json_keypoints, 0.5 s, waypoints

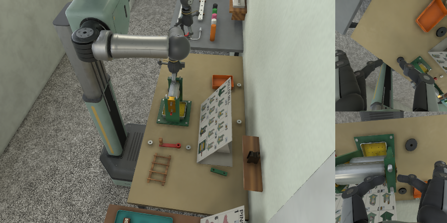R 361 69 224, 1 2 -100, -1 100 2, 25, tips 0 -23 128, 23 96 135, 0 20 130, -23 93 137. L 392 365 324, 0 -1 -100, 63 -78 0, 38, tips 0 29 145, 23 -100 131, 0 -27 147, -23 -103 129. Base. Camera 533 -992 1277, -13 61 -78, 99 16 -5
{"right": {"points": [359.9, 66.4, 344.4, 361.1, 46.4, 223.9, 360.9, 91.6, 224.9], "thumb": [0.0, -22.8, 128.4], "index": [23.0, 95.8, 134.9], "middle": [0.0, 20.1, 130.0], "ring": [-23.0, 92.7, 137.2]}, "left": {"points": [392.0, 365.8, 443.7, 409.8, 342.4, 323.8, 373.8, 387.4, 323.6], "thumb": [0.0, 28.6, 145.0], "index": [23.0, -100.1, 131.4], "middle": [0.0, -26.8, 146.6], "ring": [-23.0, -102.8, 128.8]}, "base": [0.0, 0.0, 0.000]}

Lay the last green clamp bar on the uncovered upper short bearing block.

{"right": {"points": [359.9, 66.4, 355.9, 361.1, 45.9, 235.5, 360.8, 92.2, 236.5], "thumb": [0.0, -22.4, 128.2], "index": [23.0, 101.7, 129.9], "middle": [0.0, 20.7, 130.5], "ring": [-23.0, 101.5, 129.8]}, "left": {"points": [391.9, 365.8, 443.7, 409.8, 342.5, 323.9, 373.8, 387.4, 323.6], "thumb": [0.0, 28.1, 145.2], "index": [23.0, -103.3, 128.3], "middle": [0.0, -27.0, 146.6], "ring": [-23.0, -103.5, 128.6]}}
